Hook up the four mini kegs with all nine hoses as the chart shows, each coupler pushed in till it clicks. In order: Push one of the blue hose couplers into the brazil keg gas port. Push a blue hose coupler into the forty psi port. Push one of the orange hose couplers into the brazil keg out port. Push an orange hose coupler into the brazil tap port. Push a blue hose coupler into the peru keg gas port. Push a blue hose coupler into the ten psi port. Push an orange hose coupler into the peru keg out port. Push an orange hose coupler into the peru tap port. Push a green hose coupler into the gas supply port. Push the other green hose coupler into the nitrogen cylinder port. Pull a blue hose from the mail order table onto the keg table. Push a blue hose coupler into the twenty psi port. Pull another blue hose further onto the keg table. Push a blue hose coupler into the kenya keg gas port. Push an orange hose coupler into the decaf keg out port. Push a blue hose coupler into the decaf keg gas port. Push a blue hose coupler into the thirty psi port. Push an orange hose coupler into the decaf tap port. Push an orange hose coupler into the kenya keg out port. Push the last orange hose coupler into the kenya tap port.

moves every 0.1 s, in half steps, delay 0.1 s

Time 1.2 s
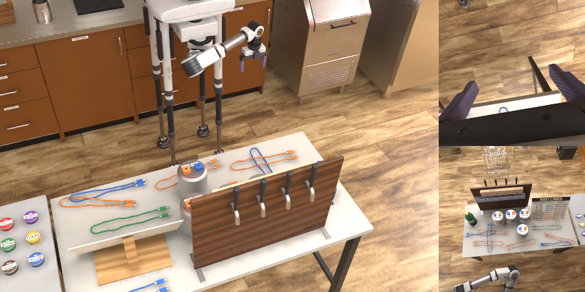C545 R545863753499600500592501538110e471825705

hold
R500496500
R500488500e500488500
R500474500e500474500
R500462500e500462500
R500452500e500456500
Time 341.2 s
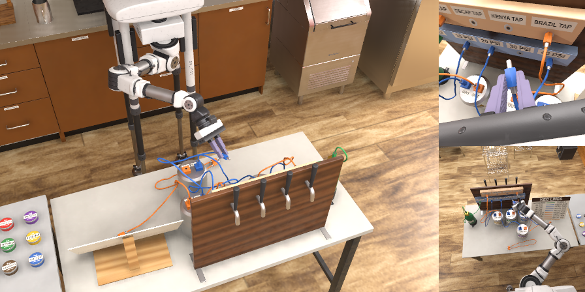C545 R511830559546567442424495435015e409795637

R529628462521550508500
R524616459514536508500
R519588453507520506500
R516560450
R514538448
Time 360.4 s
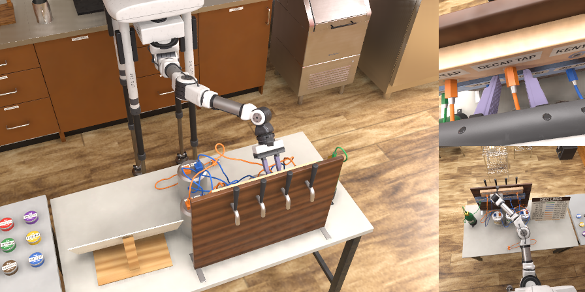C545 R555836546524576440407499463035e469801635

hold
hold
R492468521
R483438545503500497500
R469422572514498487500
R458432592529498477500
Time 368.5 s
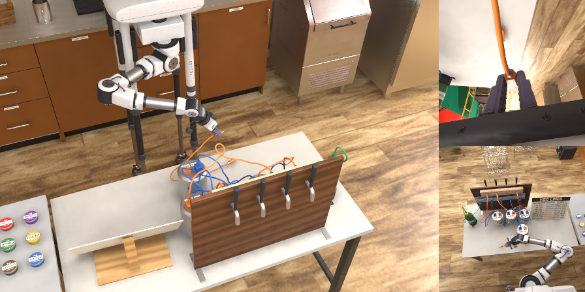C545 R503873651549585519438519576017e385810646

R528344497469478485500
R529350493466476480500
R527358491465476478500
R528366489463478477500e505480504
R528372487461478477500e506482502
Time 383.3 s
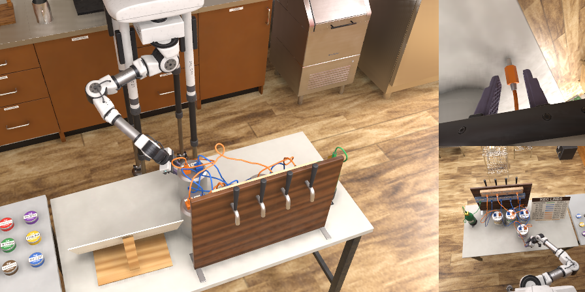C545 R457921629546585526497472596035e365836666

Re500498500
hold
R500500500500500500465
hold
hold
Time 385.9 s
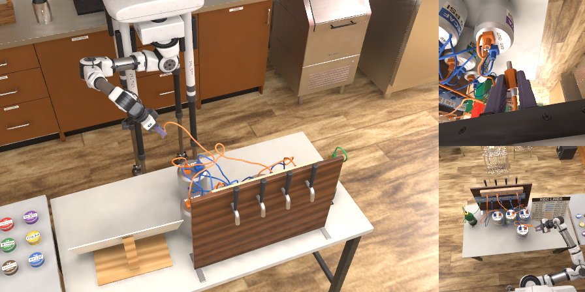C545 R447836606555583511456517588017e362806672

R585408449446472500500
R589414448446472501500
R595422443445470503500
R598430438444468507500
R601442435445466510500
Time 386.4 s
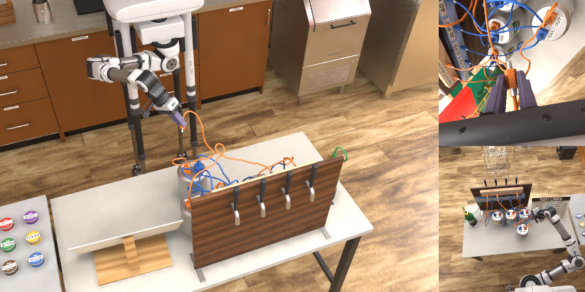C545 R470814592554583486435552555017e374796660

R604452431449464513500
R607468428453462514500
R608482424454460514500
R607500420458460515500
R604514419460462518500
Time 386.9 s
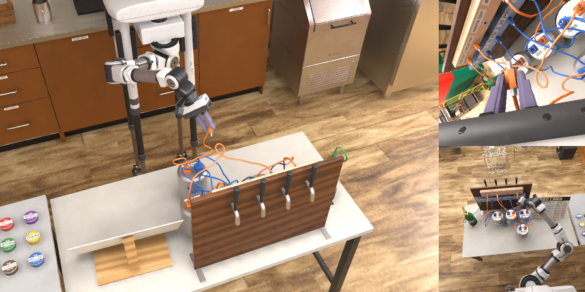C545 R500804571552579468416555499017e403790641

R603528421461462520500
R598540423462466525500
R587564433460474532500
R571584445456484538500
R545598467459498536500
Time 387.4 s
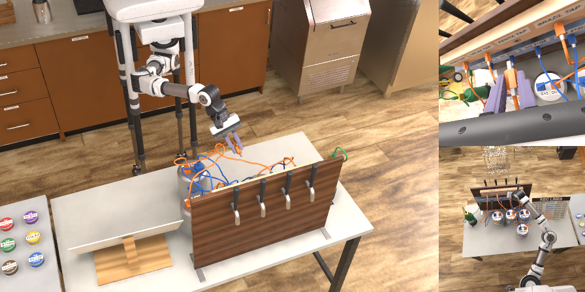C545 R524817553543578454412525461017e429793633

R519600484464508532500e524506494
R507586483475512524500
R508564473485508517500
R513542462
R516526459498502501500
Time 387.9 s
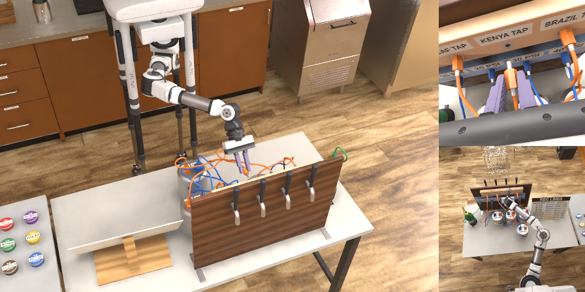C545 R528835548525574437407500463017e435795631

R510514472
hold
hold
hold
hold
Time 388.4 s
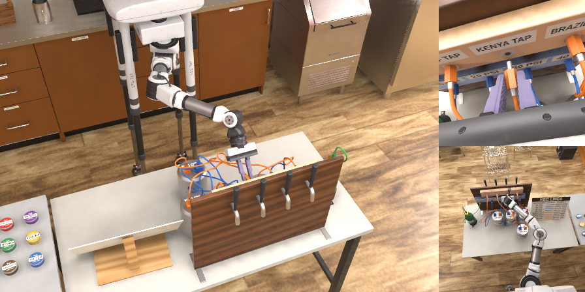C545 R529837543525573437407500464017e440798630

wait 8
R502500494
R503500490502498501500
R505500489
R506500487
R505500489
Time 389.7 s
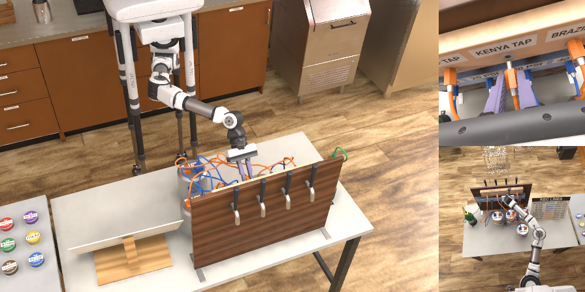C545 R530837541525574438407500463017e442799630

R503500490
R503500490
R502500492
R504500493
R502500492
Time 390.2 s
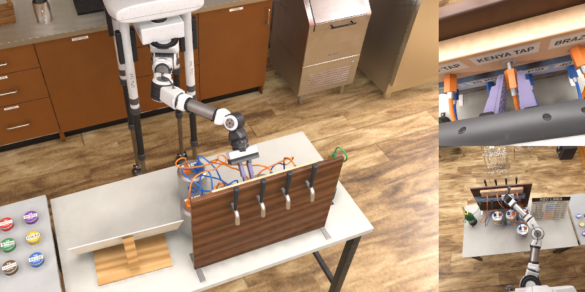C545 R531837539525574438407500463017e444800630

hold
hold
R503502490496500499500
R507504483
R508504479
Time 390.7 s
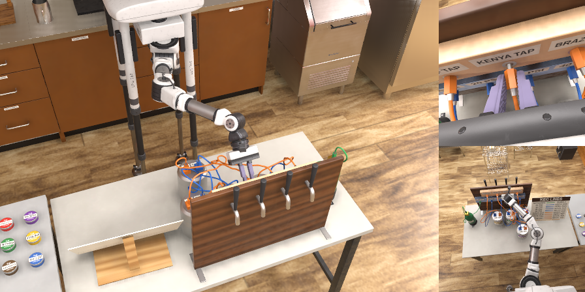C545 R531837538525573437407500463017e446801630

R508504479498502499500
R509506474496500499500
R510506472494500498500
hold
R508506477
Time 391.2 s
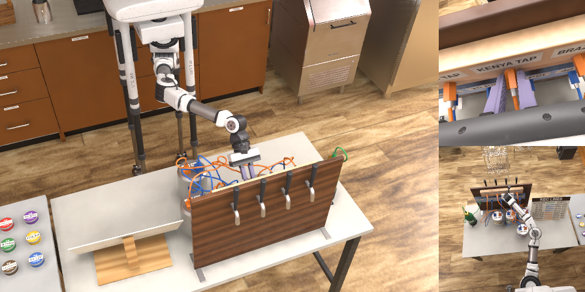C545 R532837536524574437407500463017e449802630

R508506477495500496500
R508506479
R506504485497500497500
R503502490499500498500
R501500496
R501500498500500500500
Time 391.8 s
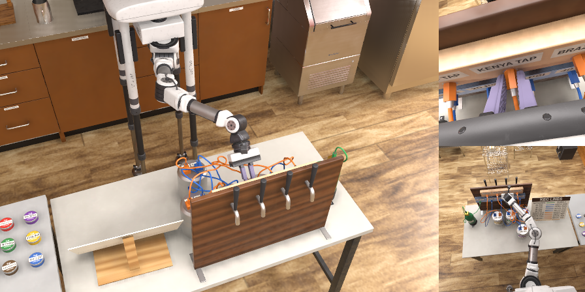C545 R532837536525574437407500463017e448801630

R500500500
hold
hold
R500500500500500500519
hold
hold
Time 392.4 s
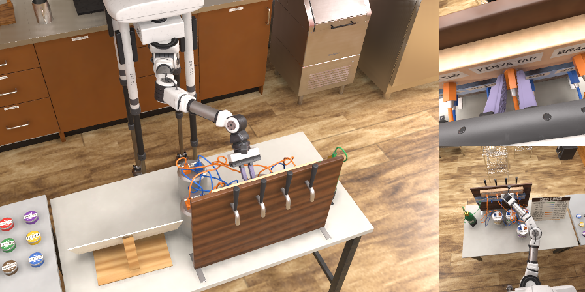C545 R532837536525574437407500463017e448801630

hold
hold
hold
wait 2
R492468521
R483436545
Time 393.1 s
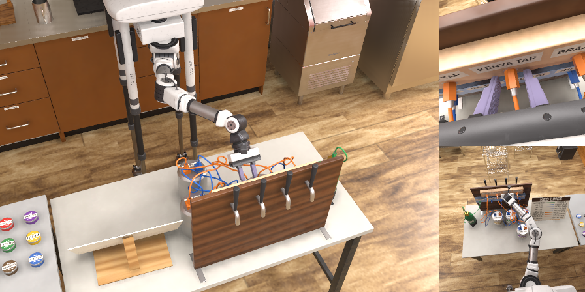C545 R532837536524574437407500463036e447800630

R478414564497500497500
R479418577493500496500e430462512
R482430588488500497500e426486506
R483446597487502496500e431504504
R487468606485502496500e438504506
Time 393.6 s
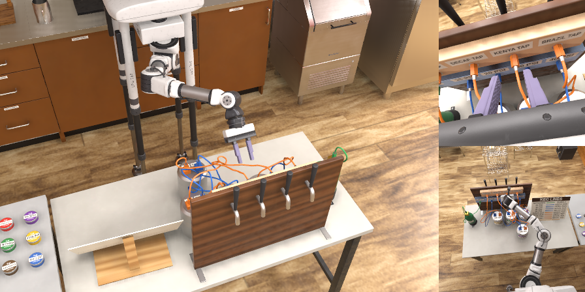C545 R527818555526569433407499463036e429792633

R489490613482502497500e447496510
R493506616482502499500e460510503
R493516616484504500500e473518499
R493522614485504500500e484508500
R494522610485502500500
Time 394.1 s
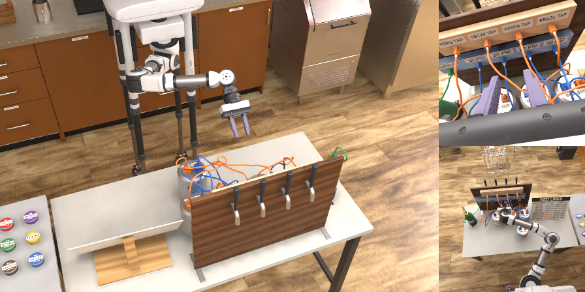C545 R524817585526557422406496466036e419794634

R494518596487502501500
R494516575490502499500
R496510543
hold
hold
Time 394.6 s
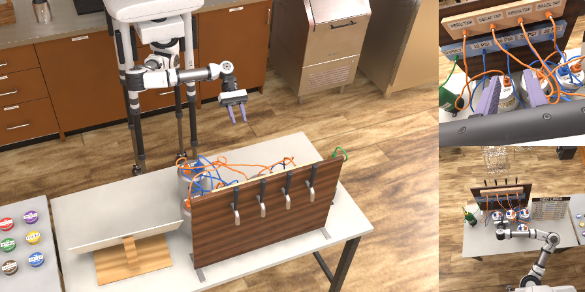C545 R522820603525550417406493468036e419792635

hold
R502500501
hold
R504500501
hold
hold
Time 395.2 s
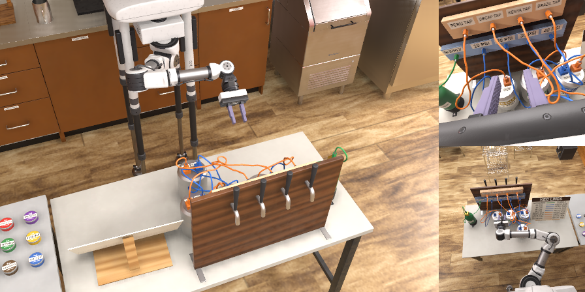C545 R523820604525550417406493468036e420792634

hold
R500500500500500500540
R500500500500500500540
R500500500500500500540
R500500500500500500540
R500500500500500500540
R500500500500500500540
R500500500500500500540
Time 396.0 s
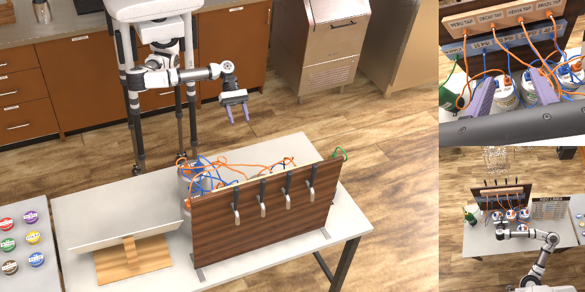C545 R523820604525550417406493468062e420792634

R500500500500500500529
hold
hold
hold
hold
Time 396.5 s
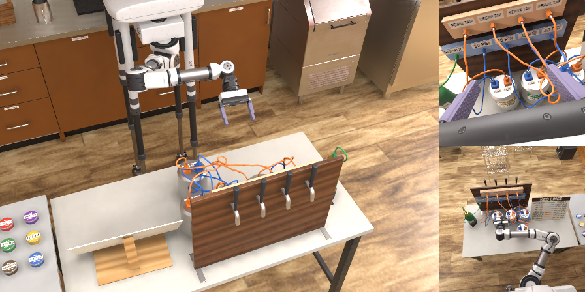C545 R523820604525550417406493468105e420792634

hold
hold
hold
hold
R498500499
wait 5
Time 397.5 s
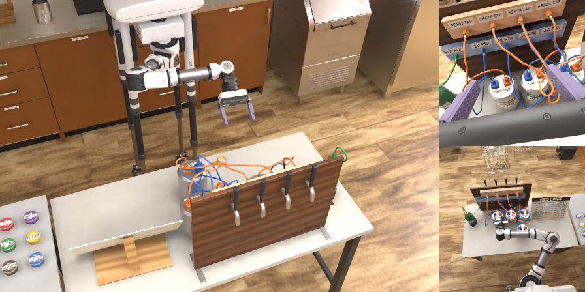C545 R523820603525550417406493468105e420792634

hold
hold
hold
hold
hold
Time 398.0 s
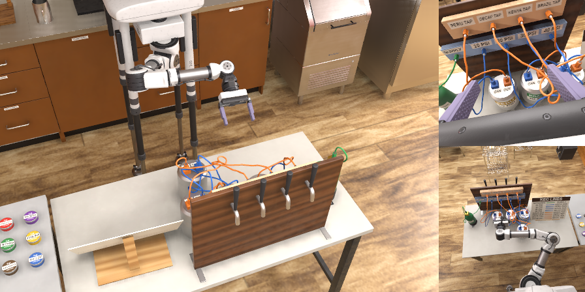C545 R523820603525550417406493468105e420792634

done
